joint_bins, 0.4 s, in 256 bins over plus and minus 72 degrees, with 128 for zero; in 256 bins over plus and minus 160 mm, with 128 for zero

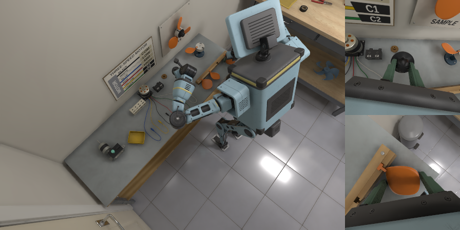R joints 127 29 -122 133 -110 74 137, 368 -144 16, 22 -13 -97, -49 -87 1, 87. L joints 88 78 -54 137 -118 77 55, 466 323 183, 65 -5 -76, -7 -100 0, 32. Torso joints 431. Base. Camera -203 843 1406, 32 -22 -92, -62 -78 -3

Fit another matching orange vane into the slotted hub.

128 128 128 128 128 128 128 174 128 128 128 128 128 128 128 0 128 128 128 128
